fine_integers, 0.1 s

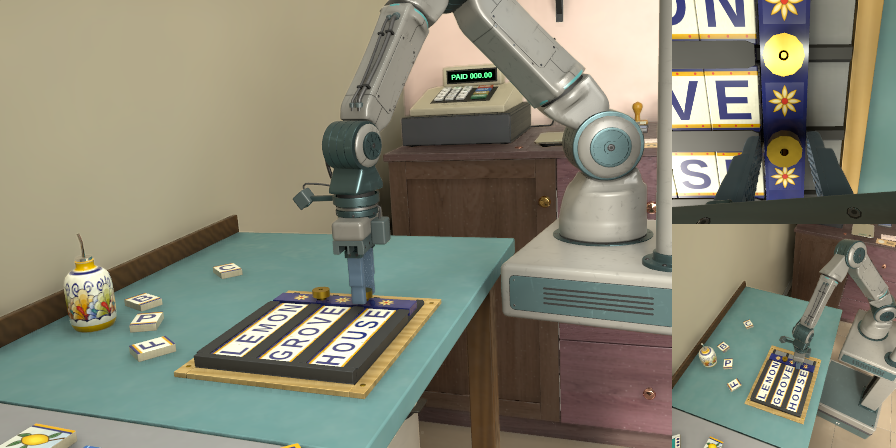R 329 378 41, 0 0 -100, 22 -97 0, 37. Base. Camera -225 1309 398, 52 -82 -22, -85 -52 -8
32860,37836,4138,31197,3517,5,3692,0,0,0

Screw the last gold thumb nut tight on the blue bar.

32843,37818,4138,31192,3523,5,0,-4,2,2
